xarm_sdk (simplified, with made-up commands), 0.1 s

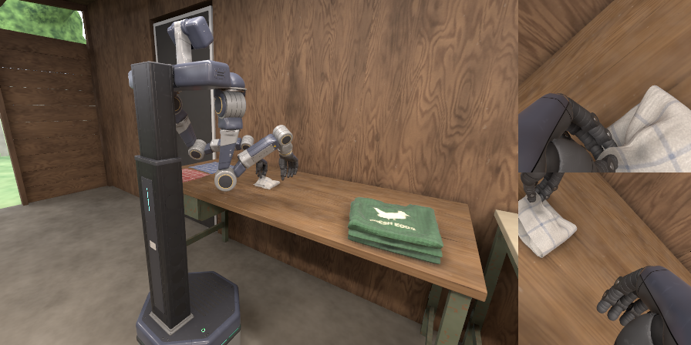R 340 -319 923, 0 0 -100, 97 26 0, 40, tips 15 19 124, 21 74 125, 4 74 125, -13 75 122, -28 77 110. L 477 -78 844, 0 0 -100, -100 0 0, 0, tips 16 -42 122, 21 -57 125, 5 -56 124, -12 -52 121, -28 -54 110. Base. Camera -634 -905 1243, 77 58 -26, 61 -79 2
right.set_servo_cartesian([339.7, -319.3, 922.7, -179.8, 0.1, 104.9])
right.set_gripper_position(355)
right.move_thumb(15.0, 19.3, 124.3)
right.move_index(21.1, 74.5, 125.4)
right.move_middle(4.0, 74.3, 125.1)
right.move_ring(-12.6, 75.2, 121.9)
right.move_little(-27.8, 77.1, 109.6)
left.set_servo_cartesian([477.5, -78.2, 844.2, -179.8, -0.1, -90.2])
left.set_gripper_position(0)
left.move_thumb(15.6, -42.4, 122.4)
left.move_index(21.1, -57.0, 125.0)
left.move_middle(4.6, -55.8, 124.4)
left.move_ring(-12.3, -52.4, 121.3)
left.move_little(-27.5, -53.7, 109.6)
base.move(0.0, 0.0, 0.0)

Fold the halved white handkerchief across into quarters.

right.set_gripper_position(356)
right.move_thumb(15.1, 19.6, 124.3)
right.move_index(21.0, 74.7, 125.3)
right.move_middle(4.0, 74.7, 125.2)
right.move_ring(-12.6, 75.4, 121.8)
right.move_little(-27.8, 77.3, 109.6)
left.set_servo_cartesian([477.4, -74.5, 833.6, -179.8, -0.1, -90.2])
left.move_thumb(16.4, -47.3, 120.4)
left.move_index(20.7, -51.9, 123.2)
left.move_middle(4.6, -54.1, 123.7)
left.move_ring(-12.4, -52.6, 121.3)
base.move(-0.1, 0.0, 0.0)
